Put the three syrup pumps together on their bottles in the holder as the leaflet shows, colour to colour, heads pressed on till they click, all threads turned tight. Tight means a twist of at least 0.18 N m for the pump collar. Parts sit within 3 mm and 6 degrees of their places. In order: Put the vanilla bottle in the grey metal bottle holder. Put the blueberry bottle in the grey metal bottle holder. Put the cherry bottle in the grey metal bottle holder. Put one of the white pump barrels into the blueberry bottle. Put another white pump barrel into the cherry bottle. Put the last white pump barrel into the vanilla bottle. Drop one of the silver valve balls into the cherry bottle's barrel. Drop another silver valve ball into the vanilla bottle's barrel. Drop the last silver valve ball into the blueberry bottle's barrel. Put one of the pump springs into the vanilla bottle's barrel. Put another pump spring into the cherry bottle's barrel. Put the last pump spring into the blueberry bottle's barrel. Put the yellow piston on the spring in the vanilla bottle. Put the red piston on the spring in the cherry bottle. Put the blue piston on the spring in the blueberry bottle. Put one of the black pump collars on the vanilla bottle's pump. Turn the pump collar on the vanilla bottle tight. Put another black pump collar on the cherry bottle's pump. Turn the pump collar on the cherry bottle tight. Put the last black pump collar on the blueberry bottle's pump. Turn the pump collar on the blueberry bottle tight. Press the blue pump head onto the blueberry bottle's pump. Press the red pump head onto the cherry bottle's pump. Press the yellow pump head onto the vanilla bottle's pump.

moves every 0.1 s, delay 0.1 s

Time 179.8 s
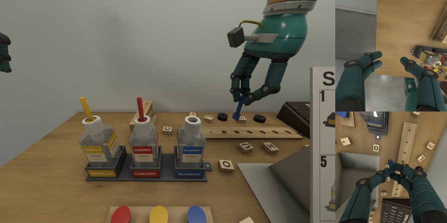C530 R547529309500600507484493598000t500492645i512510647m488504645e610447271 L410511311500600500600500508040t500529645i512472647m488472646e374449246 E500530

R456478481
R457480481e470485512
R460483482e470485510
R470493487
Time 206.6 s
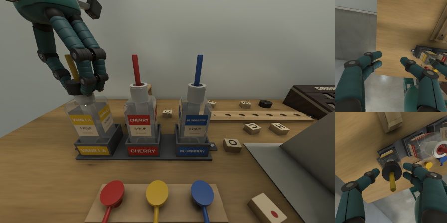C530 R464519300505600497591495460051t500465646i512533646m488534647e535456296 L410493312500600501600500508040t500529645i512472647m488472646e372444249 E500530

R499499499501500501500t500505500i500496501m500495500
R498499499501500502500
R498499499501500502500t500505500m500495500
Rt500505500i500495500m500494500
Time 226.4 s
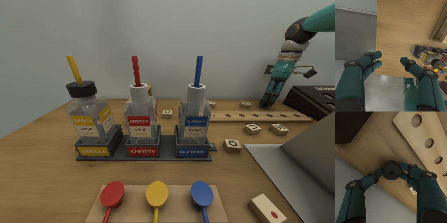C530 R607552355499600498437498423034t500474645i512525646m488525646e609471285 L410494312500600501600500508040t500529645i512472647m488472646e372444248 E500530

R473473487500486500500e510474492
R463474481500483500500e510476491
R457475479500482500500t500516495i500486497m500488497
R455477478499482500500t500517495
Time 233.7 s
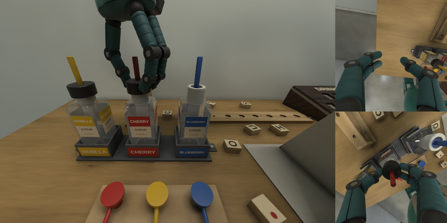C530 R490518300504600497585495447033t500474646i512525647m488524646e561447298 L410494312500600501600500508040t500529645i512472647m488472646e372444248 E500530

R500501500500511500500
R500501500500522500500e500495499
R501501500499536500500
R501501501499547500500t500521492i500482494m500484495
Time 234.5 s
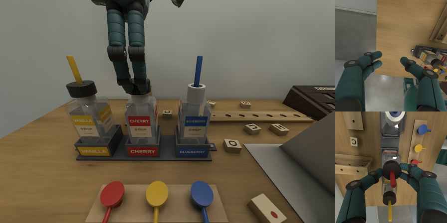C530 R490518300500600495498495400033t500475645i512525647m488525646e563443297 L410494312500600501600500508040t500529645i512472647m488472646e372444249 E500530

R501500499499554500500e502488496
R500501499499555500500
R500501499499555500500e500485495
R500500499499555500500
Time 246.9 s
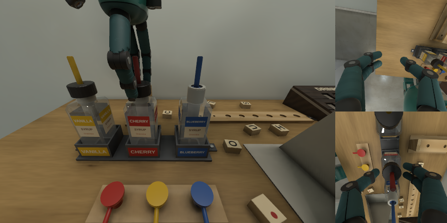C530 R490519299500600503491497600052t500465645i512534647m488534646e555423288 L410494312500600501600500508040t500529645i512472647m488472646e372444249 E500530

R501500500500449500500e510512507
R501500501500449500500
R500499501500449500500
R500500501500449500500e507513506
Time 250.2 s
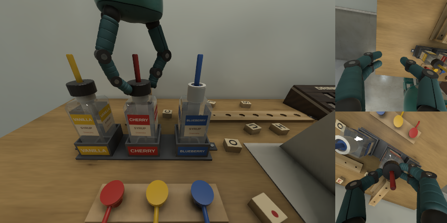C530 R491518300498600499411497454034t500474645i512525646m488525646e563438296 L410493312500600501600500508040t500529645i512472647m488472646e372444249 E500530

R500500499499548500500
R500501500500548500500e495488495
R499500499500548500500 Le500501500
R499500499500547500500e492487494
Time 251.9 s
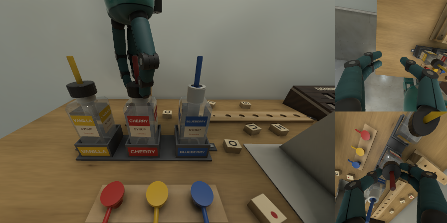C530 R490519300499600502448497585038t500472645i512526647m488527646e558427291 L410494312500600501600500508040t500529645i512472647m488472646e372444249 E500530

Rt500492500i500508500m500507500
hold
Rt500495500
hold
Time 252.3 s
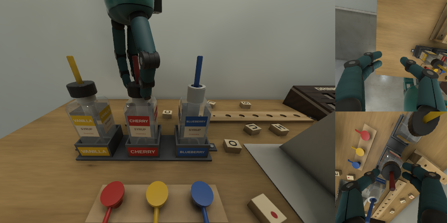C530 R490519300499600502448497586051t500465645i512533647m488533646e558427291 L410494312500600501600500508040t500529645i512472647m488472646e372444249 E500530

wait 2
R500499500
R500494500
R500487500
R500479500
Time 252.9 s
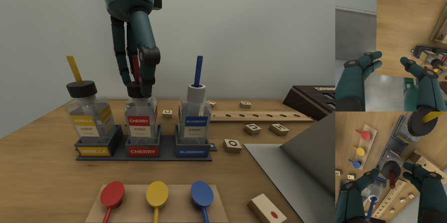C530 R490517300499600502448497586053t500464645i512534647m488534646e558427291 L410494312500600501600500508040t500529645i512472647m488472646e372444248 E500530

R500472500
R500468500
R501467500e506485491
R500473500e504486491
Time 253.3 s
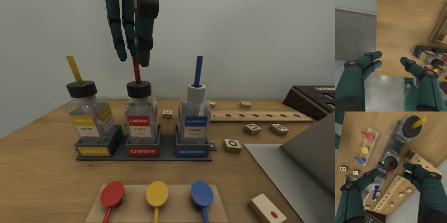C530 R490504300499600502448497586053t500464645i512534647m488534646e561422288 L410494312500600501600500508040t500529645i512472647m488472646e372444248 E500530

R500481500
R500490500
R500495500
hold
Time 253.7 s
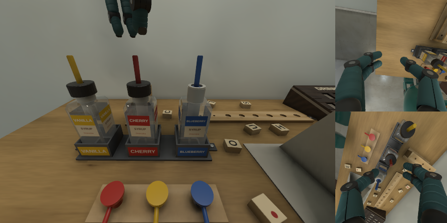C530 R491497300499600502448497586053t500464645i512534647m488534646e562418285 L410494312500600501600500508040t500529645i512472647m488472646e372444249 E500530

hold
hold
R500496500e504505504 L500496500
R500487499501500500500e509516512 L500486499501500500500e499499500
R500478499502500500500e510518513 L501476499502500500500e498498500
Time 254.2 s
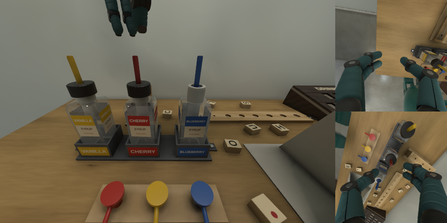C530 R490496300499600502448497586053t500464645i512534647m488534646e563419286 L410493312500600501600500508040t500529645i512472647m488472646e372444248 E500530

R500474500e506515508 L500474499e500494501
R500476500e503515504 L500477500e502495503
R500485501e500516501 L500486501e504497504
R499495502499500500500e499517498 L500496502498500500500e504501503
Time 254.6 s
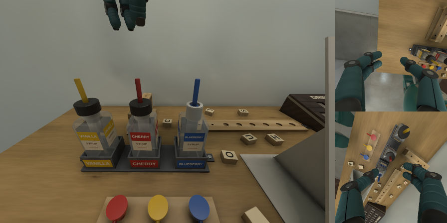C530 R491495298499600504448496586053t500464645i512534647m488534646e566437289 L410492311500600503600500508040t500529645i512472647m488472646e372452248 E500530

R500506502498500500500e499522502 L500506501e503508505
Re500515503 L500506501
hold
hold
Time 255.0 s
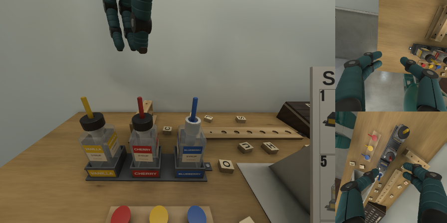C530 R491503298499600502449498586053t500464645i512534647m488534646e565451288 L410500311500600500600500508040t500529645i512472647m488472646e373460249 E500530

L500498499500500500500
B497498500
B489493500
B477486500
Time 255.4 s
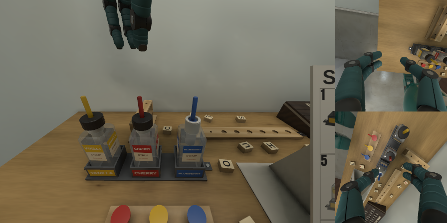C530 R490502298499600502448497586053t500464645i512534647m488534646e565450288 L410499311500600500600500508040t500529645i512472647m488472646e373460249 E500530

B465478500
B456473499
B452470499
B452470499
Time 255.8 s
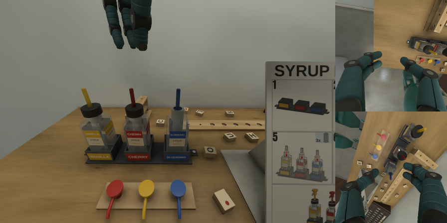C530 R490501298499600502448497586053t500464645i512534647m488534646e565450288 L410498311500600500600500508040t500529645i512472647m488472646e373460249 E500530

B455472500
B463477500
B473483500
B485491500
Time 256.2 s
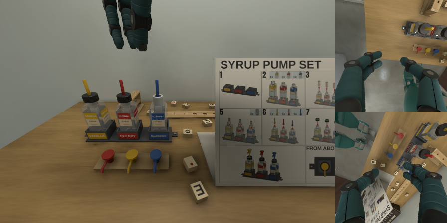C530 R490501298498600503448497586053t500464645i512534647m488534646e565450289 L410498311500600501600500508040t500529645i512472647m488472646e373460249 E500530

hold
hold
hold
hold
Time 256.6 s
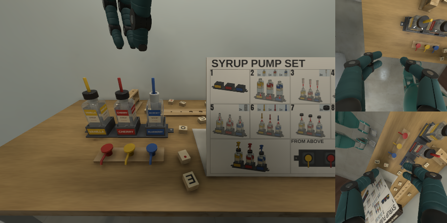C530 R490502298498600502448497586053t500464645i512534647m488534646e565450288 L410499311500600500600500508040t500529645i512472647m488472646e373460249 E500530

hold
hold
hold
hold
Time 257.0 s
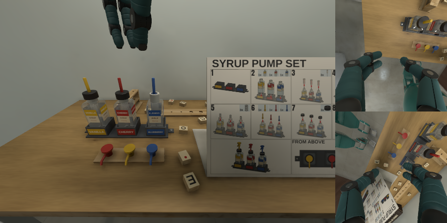C530 R490501298498600503448497586053t500464645i512534647m488534646e565450289 L410498311500600500600500508040t500529645i512472647m488472646e373460249 E500530

L500500500
hold
E505499
E517497
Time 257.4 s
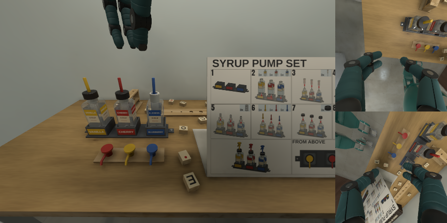C530 R490501298499600502448497586053t500464645i512534647m488534646e565450288 L410498311500600500600500508040t500529645i512472647m488472646e373460249 E500530

E529495
E528495
hold
hold
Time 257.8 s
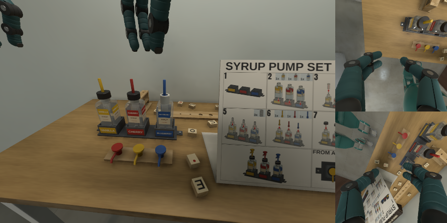C529 R497502299499600503457497590053t500464645i512534647m488534646e570450282 L418499319500600500600500499040t500529645i512472647m488472646e376460261 E505529

hold
hold
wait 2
R502500500500501500500
R509501499500505500500
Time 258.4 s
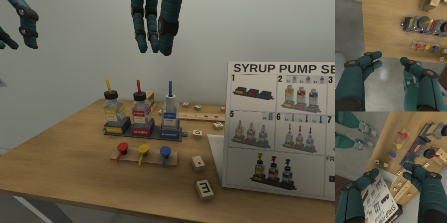C529 R499502299499600503459497591053t500464645i512534647m488534646e572450280 L421499321500600500600500496040t500529645i512472647m488472646e377460264 E507529

R519501498500510500500
R532501497500516500500
R543502497500522500500
R550503496499526500500
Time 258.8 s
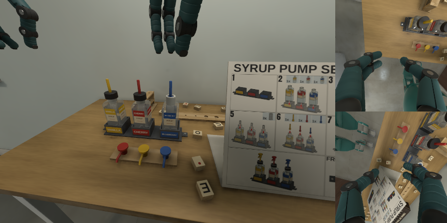C529 R507502298499600503473497596053t500464645i512534647m488534646e580450279 L421499321500600500600500496040t500529645i512472647m488472646e377460264 E507529

R553502496499528500500
R554502495500528500500e547496474
R554502495500528500500
R554502496499528500500
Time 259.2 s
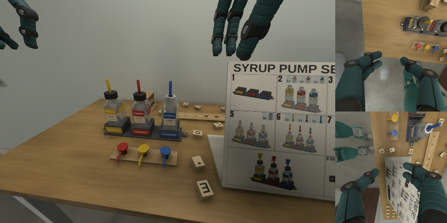C529 R530503296500600503515497599053t500464645i512534647m488534646e601450269 L421499321500600500600500496040t500529645i512472647m488472646e376460264 E507529

R554503496499528500500
R554503496500528499500
R553502496500528499500
R553502496500528500500
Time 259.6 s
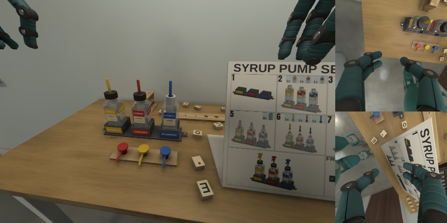C529 R555504294501600503555497583053t500464645i512534647m488534646e618450254 L421499321500600500600500496040t500529645i512472647m488472646e376460264 E507529

R553502496500528500500
R554502496499528500500e520497463
R554502496499528500500e516495464
R554502496500528499500
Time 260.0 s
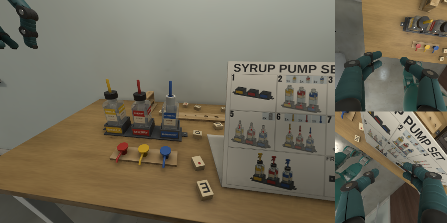C529 R579505292502600501585498552053t500464645i512534647m488534646e629450237 L421499321500600500600500496040t500529645i512472647m488472646e376460264 E507529

R554503496500528499500
R554503496500528500500
R553502497500528500500
R554502496500528500500
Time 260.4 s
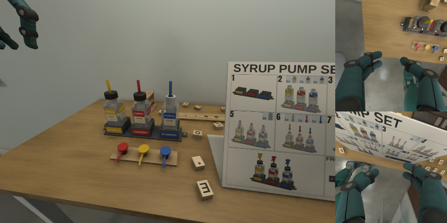C529 R603507290502600500599498512053t500464645i512534647m488534646e635449223 L421499321500600500600500496040t500529645i512472647m488472646e377460264 E507529

R554502496500528500500
R554502496500528499500
R554503496500528499500
R554503496500528500500
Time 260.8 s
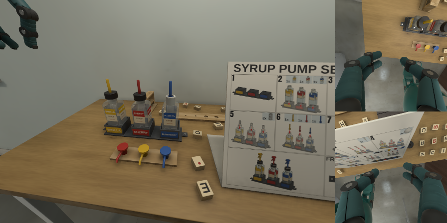C529 R627508288502600499595497469053t500464645i512534647m488534646e636449214 L421499321500600500600500496040t500529645i512472647m488472646e377460264 E507529

R553503496500528500500
R553506496500528499500
R550513497500528499500
R539528499500528500500e501507509
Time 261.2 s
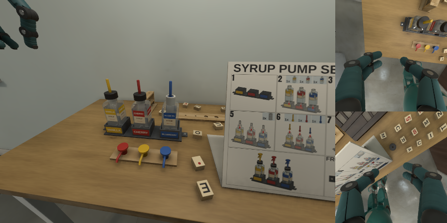C529 R651509285502600498573497431053t500464645i512534647m488534646e637451213 L421499321500600500600500496040t500529645i512472647m488472646e377460264 E507529

R525542500500527500500e501508509
R511549501500520499500
R500554502500512500500
R497553503501506500500
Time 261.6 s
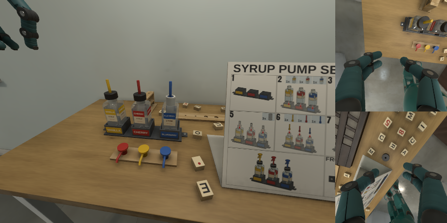C529 R663526285501600497542497409053t500464645i512534647m488534646e637455218 L421499321500600500600500496040t500529645i512472647m488472646e377461264 E507529

R496554502
R495553502
R496549502
R497539502
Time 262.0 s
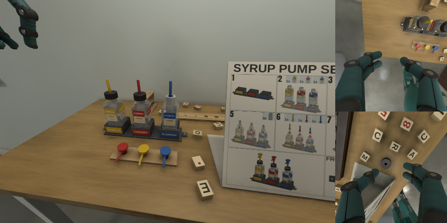C529 R661550286501600497537497407053t500464645i512534647m488534646e637463222 L421499321500600500600500496040t500529645i512472647m488472646e376460264 E507529

R498528501e498511510
R499515501
R499505501
hold
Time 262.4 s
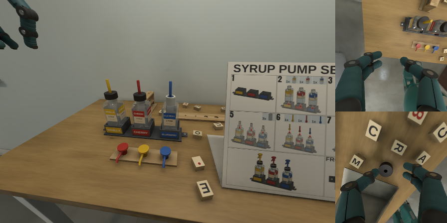C529 R660563286501600497537497407053t500464645i512534647m488534646e637469226 L421499321500600500600500496040t500529645i512472647m488472646e377460264 E507529

hold
hold
hold
R496502502500498500500
R491505504500497500500
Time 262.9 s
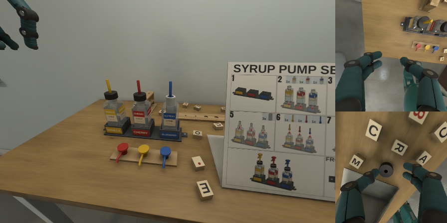C529 R660563286501600497537497407053t500464645i512534647m488534646e637469226 L421499321500600500600500496040t500529645i512472647m488472646e377461264 E507529

R488511506499496500500
R489516506499495500500
R493516504
R498512501
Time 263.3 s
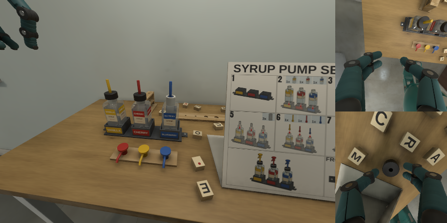C529 R655569289501600497543496410053t500464645i512534647m488534646e636472229 L421499321500600500600500496040t500529645i512472647m488472646e377461264 E507529

R500507499
R500503500
hold
hold
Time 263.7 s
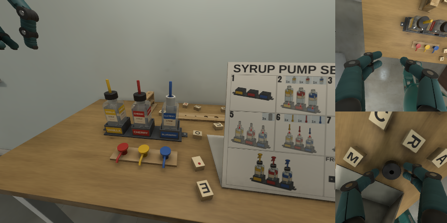C529 R655572289501600497543496410053t500464645i512534647m488534646e636474230 L421499321500600500600500496040t500529645i512472647m488472646e377461264 E507529

R500500500
hold
Rt500504500i500496500m500496500
Rt500505500i500495500m500495500
Rt500505500i500495500
Rt500505500i500495500m500495500
Rt500505500i500495500m500495500
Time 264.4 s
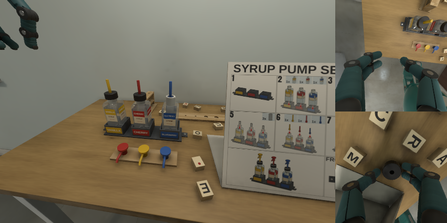C529 R655572289501600497543496410045t500468645i512531647m488530646e635474230 L421499321500600500600500496040t500529645i512472647m488472646e377461264 E507529

Rt500505500i500495500
Rt500505500i500495500m500495500
Rt500501500i500499500m500500501
Rt500508498i500494498m500494499
Rt500516494i500488496m500488496
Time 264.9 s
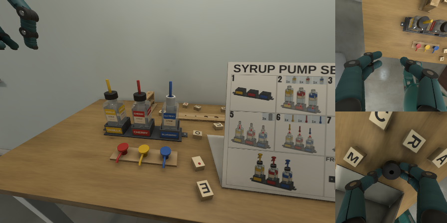C529 R655571289501600497543496410037t500472646i512526647m488526647e635474230 L421499321500600500600500496040t500529645i512472647m488472646e377461264 E507529

R500500500t500522491i500483494m500483494
R500494500t500521492
R501486500t500521493i500483495m500483495
R502474499
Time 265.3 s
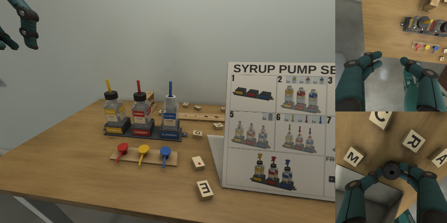C529 R655571289501600497543496410033t500475645i512525646m488525646e636473230 L421499321500600500600500496040t500529645i512472647m488472646e377461264 E507529

R504465498
R507456498
R508450498500499500500
R507447499
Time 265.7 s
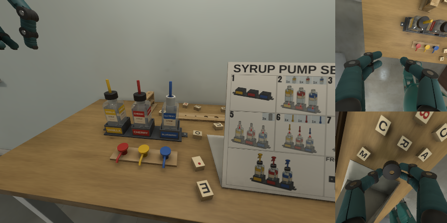C529 R657556288501600497543497410033t500475645i512525646m488525646e637466225 L421499321500600500600500496040t500529645i512472647m488472646e377461264 E507529

R504447499
R502447498
R501447497500499500500
R500449498500492500500
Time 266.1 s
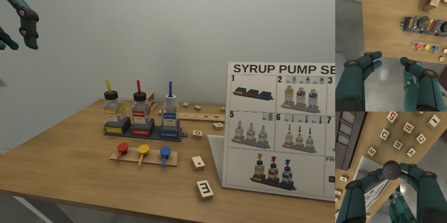C529 R659532288501600497544497410033t500475645i512525646m488525646e637457219 L421499321500600500600500496040t500529645i512472647m488472646e377461264 E507529

R499452498500482500500
R496455500499471500500e498487497
R491458501499462499500
R480465504500458499500
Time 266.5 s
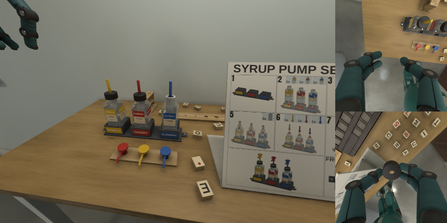C529 R658510287502600498566497425033t500475645i512525646m488525646e636452217 L421499321500600500600500496040t500529645i512472647m488472646e377461264 E507529

R470474507500457500500
R463483510500456500500
R459491511500456500500
R458496511500457500500
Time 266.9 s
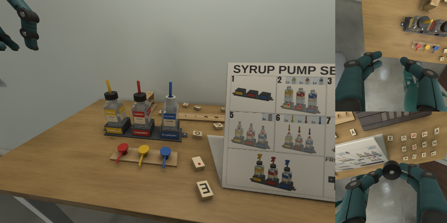C529 R646498290503600500598497480033t500475645i512525646m488525646e636449217 L421500321500600500600500496040t500529645i512472647m488472646e377461264 E507529

R458497511500458500500
R457497512500457500500e497496513
R457497512500457500500
R458496512500457500500
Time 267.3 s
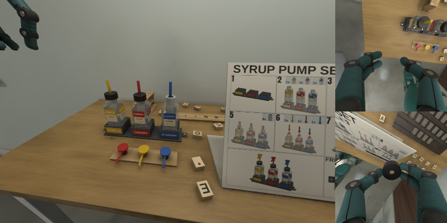C529 R628497295503600501589497545033t500475645i512525646m488525646e635448221 L421499321500600500600500496040t500529645i512472647m488472646e377461264 E507529

R458496511500457500500
R458497511500458500500
R458497512500458500500
R458497512500457500500
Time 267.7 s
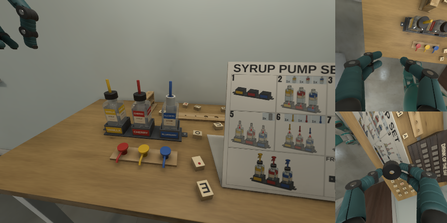C529 R609495301502600503543497590033t500475645i512525646m488525646e632448230 L421499321500600500600500496040t500529645i512472647m488472646e377460264 E507529

R458497512500457500500e488499525
R458496512500457500500e486498526
R458496512500457500500e485500526
R458497512500457500500
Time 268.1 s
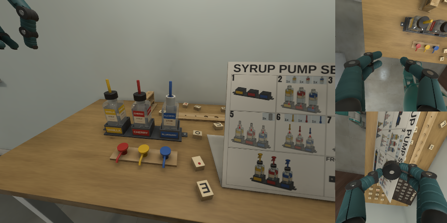C529 R590493306500600503479497598033t500475645i512525646m488525646e627448241 L421499321500600500600500496040t500529645i512472647m488472646e377460264 E507529

R458497512500457500500
R459499512500457500500
R458499513501457500500
R458499514501458500500e473501528
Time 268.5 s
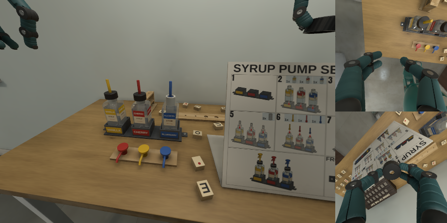C529 R571492312498600501423498564033t500475645i512525646m488525646e618450254 L421499321500600500600500496040t500529645i512472647m488472646e377460264 E507529

R459500513500457500500e471500527
R459501514500457500500e469502526
R458502515501457500500e466503525
R458502515501457500500
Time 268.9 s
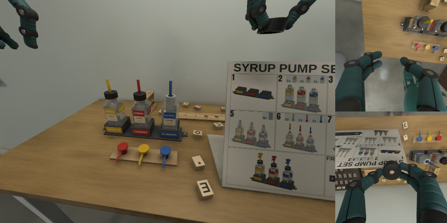C529 R553492318497600500400497504033t500475645i512525646m488525646e605450266 L421499321500600500600500496040t500529645i512472647m488472646e377460264 E507529

R459503515501457500500
R459504515501457500500
R459504516501457500500
R459504516501457500500
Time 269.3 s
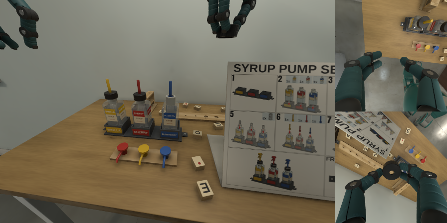C529 R534493325498600498419497442033t500475645i512525646m488525646e588453276 L421499321500600500600500496040t500529645i512472647m488472646e377460264 E507529

R459504515501457500500e454498511
R460507515501457499500e453499508
R462514514501456500500e454504506
R470525511501456500500e465512505
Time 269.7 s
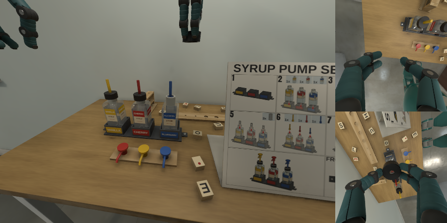C529 R516495332500600497471497404033t500475645i512525646m488525646e567453281 L421499321500600500600500496040t500529645i512472647m488472646e377460264 E507529

R479532509502458500500e477516503
R489541505501467500500e491522503
R496542502501477500500e501522503
R499536500500488500500
